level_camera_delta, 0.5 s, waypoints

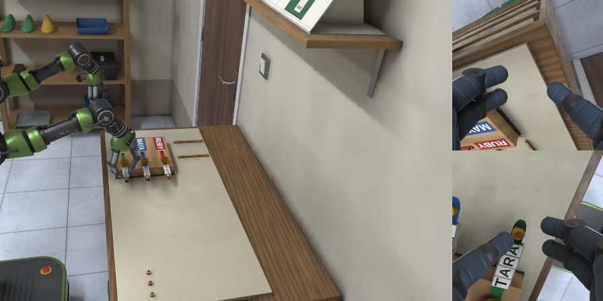R -270 860 1258, 5 98 -17, -75 -7 -65, 24, tips 0 -21 145, 12 20 146, -12 20 146. L -455 817 1694, 20 97 -13, 25 8 97, 35, tips 0 26 146, 12 -26 147, -12 -25 146. Base. Camera 957, 5 51 86, 100 -10 0

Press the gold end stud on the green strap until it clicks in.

R419431459500500500501t500500500i500499500m500500500 L499500500500500500501t500500500i500500500m500500500 B500500500
